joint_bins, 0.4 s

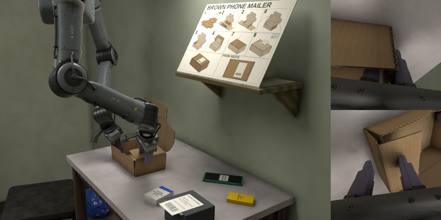R joints -9 24 -21 83 -55 -30 53, 269 -130 88, 0 52 -85, -34 80 49, 45. L joints 18 18 -108 79 14 -75 114, 173 87 34, 33 24 -91, -39 92 10, 21. Torso joints 738. Base. Camera 140 -1406 616, 16 95 -25, 99 -16 0

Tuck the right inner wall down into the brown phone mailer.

115 125 101 150 193 86 102 123 128 128 128 128 128 128 128 57 128 128 128 128
